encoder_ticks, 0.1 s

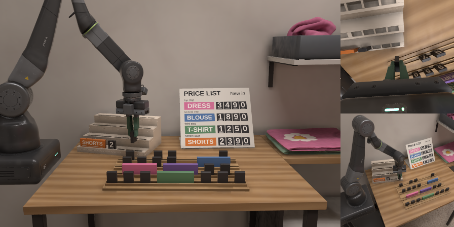R joints -14 34 104 1 42 -56, 465 35 903, 0 1 -100, 94 -34 0, 11. Torso joints 465. Base. Camera 572 -1167 1225, 2 98 -20, 100 -3 -1
1889,2435,3235,2054,2522,1408,11,465,0,0,2048

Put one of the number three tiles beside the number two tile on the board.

1867,2428,3250,2053,2516,1237,0,465,0,0,2048
